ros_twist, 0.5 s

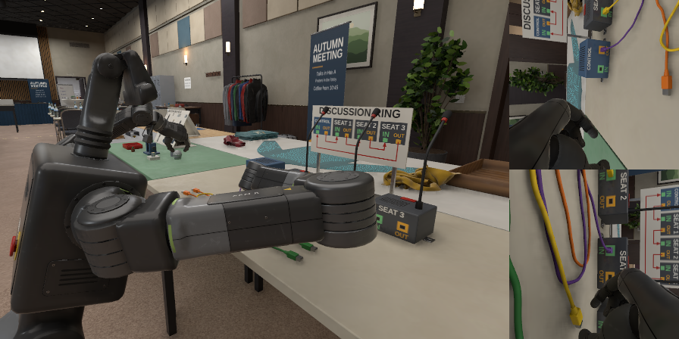R 590 -165 33, 45 -55 -70, 81 58 7, 19, tips 15 23 124, 15 71 125, 7 44 74, -10 40 66, -21 39 60. L 466 441 160, 30 60 -75, -90 45 0, 19, tips 15 -23 124, 16 -71 125, 6 -43 74, -10 -40 66, -22 -39 60. Base. Camera 15 -660 365, 58 77 -24, 80 -60 0

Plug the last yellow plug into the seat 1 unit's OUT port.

right_twist: {linear: {x: -0.001, y: 0.001, z: -0.030}, angular: {x: 0.00, y: 0.01, z: 0.00}}
right_gripper: {position: 0.018}
right_thumb: {thumb_x: 0.000, thumb_y: 0.003, thumb_z: 0.000}
right_index: {index_x: 0.000, index_y: -0.003, index_z: 0.000}
right_middle: {middle_x: 0.000, middle_y: 0.000, middle_z: 0.000}
right_ring: {ring_x: 0.000, ring_y: 0.000, ring_z: 0.000}
right_little: {little_x: 0.000, little_y: 0.000, little_z: 0.000}
left_twist: {linear: {x: 0.000, y: 0.000, z: 0.000}, angular: {x: 0.00, y: 0.00, z: 0.00}}
left_gripper: {position: 0.019}
left_thumb: {thumb_x: 0.000, thumb_y: 0.000, thumb_z: 0.000}
left_index: {index_x: 0.000, index_y: 0.000, index_z: 0.000}
left_middle: {middle_x: 0.000, middle_y: 0.000, middle_z: 0.000}
left_ring: {ring_x: 0.000, ring_y: 0.000, ring_z: 0.000}
left_little: {little_x: 0.000, little_y: 0.000, little_z: 0.000}
cmd_vel: {linear: {x: 0.000, y: 0.000}, angular: {z: 0.000}}
